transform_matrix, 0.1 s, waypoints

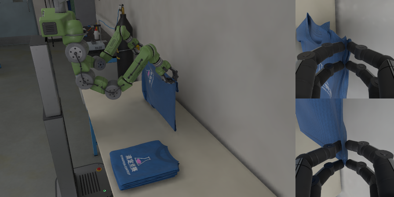R 621 -302 412, 65 -1 -76, 76 0 65, 0, tips 18 -8 144, 18 8 144, -18 9 144, -18 -8 143. L 623 301 412, 65 -1 -76, 76 0 65, 0, tips 18 10 145, 18 -7 143, -18 -7 144, -18 9 145. Base. Camera -1 -1530 982, 31 83 -46, 94 -35 0
right matrix: 0.008 0.758 0.652 0.621 1.000 -0.005 -0.007 -0.302 -0.002 0.652 -0.758 0.412; gripper: 0.000; thumb: 0.018 -0.008 0.144; index: 0.018 0.008 0.144; middle: -0.018 0.009 0.144; ring: -0.018 -0.008 0.143
left matrix: 0.007 0.763 0.646 0.623 1.000 -0.005 -0.005 0.301 -0.001 0.646 -0.763 0.412; gripper: 0.000; thumb: 0.018 0.010 0.145; index: 0.018 -0.007 0.143; middle: -0.018 -0.007 0.144; ring: -0.018 0.009 0.145
base: 0.000 0.000 0.000

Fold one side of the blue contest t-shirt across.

right matrix: 0.009 0.762 0.647 0.589 1.000 -0.006 -0.007 -0.301 -0.002 0.647 -0.762 0.382; thumb: 0.018 0.016 0.129; index: 0.018 -0.026 0.120; middle: -0.018 -0.025 0.121; ring: -0.018 0.025 0.121
left matrix: 0.007 0.767 0.642 0.592 1.000 -0.005 -0.005 0.302 -0.001 0.642 -0.767 0.372; thumb: 0.018 -0.016 0.130; index: 0.018 0.027 0.120; middle: -0.018 0.028 0.119; ring: -0.018 -0.026 0.120
